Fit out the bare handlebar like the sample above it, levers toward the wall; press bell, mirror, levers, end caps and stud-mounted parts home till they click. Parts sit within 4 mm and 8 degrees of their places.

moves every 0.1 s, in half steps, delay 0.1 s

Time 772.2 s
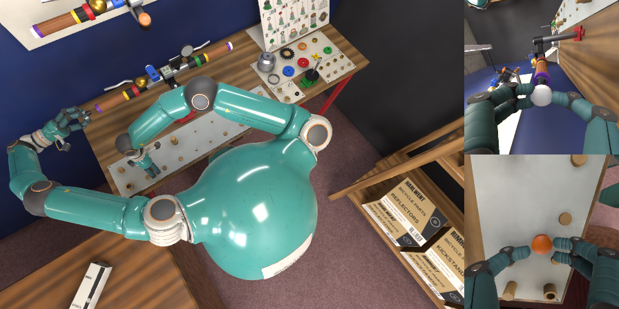C569 R419732326500600500567500426030t500476629i512523631m488523631e479633345 L371689362580499560489598517022t500521629i512483630m488482630e376661281

R500516500t500501499i500499499m500499499
Rt500501499i500498499m500499499
Rt500502499i500497499m500498499
hold
Rt500503500i500496499m500497499
hold
Rt500504499i500495499m500496499
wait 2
R506476509500506500500t500506498i500494498m500495498
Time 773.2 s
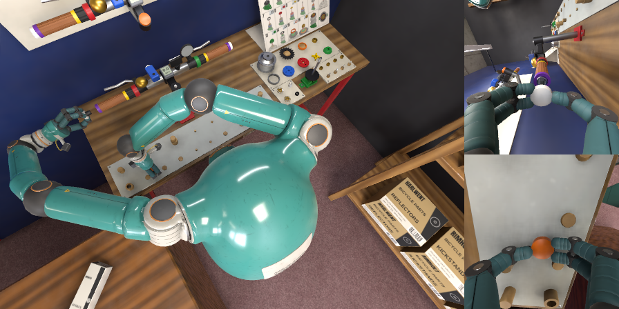C569 R418734326500600500567500426025t500479628i512521630m488521630e479636345 L372689362580499560489598517022t500521629i512483630m488482630e376661281

R514446519500514500500i500493498
R525424532501524498500t500507497i500492497m500494497
R534418543501532498500t500508497m500493497
R538414548501536498500
R538416552501536498500t500509496i500491496m500492497
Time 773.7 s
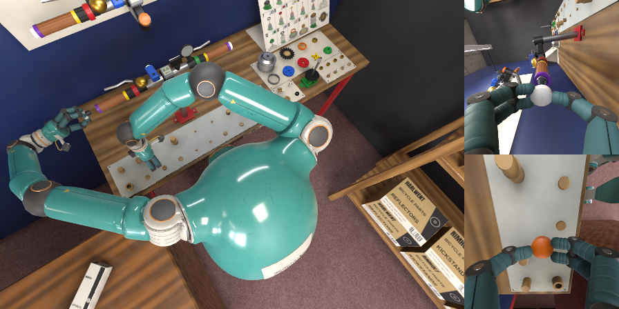C569 R424720332500600501554501416025t500478629i512521631m488520630e485622349 L371689362580499560489598517022t500521629i512483630m488482630e376661281

R536420556501538498500t500510495
R535422560499538497500t500511495i500490496
R534424566498540499500m500491497e551458542
R531430571500540500500t500512494m500491496e552470552
R529436578500542500500i500489495m500490496e552478552
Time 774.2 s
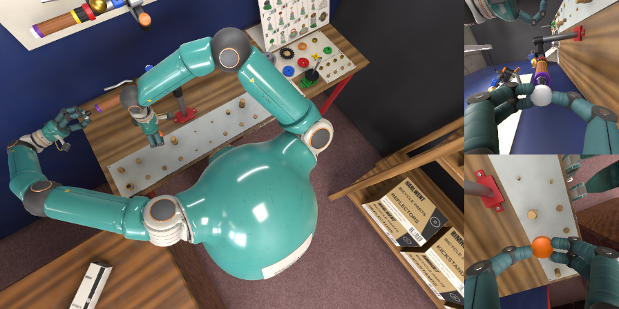C569 R433698348501600501520500402025t500479629i512520631m488520631e499605357 L371689362580499560489598517022t500521629i512483630m488482630e376661281

R530442580500544500500e552484549
R532448584500546500500t500511494m500491495e551488547
R533454587500546500500t500511495i500490496m500491496e548490540
R533462590500548500500t500510495m500492496e546498543
R534472588500548500500i500491496e539502539
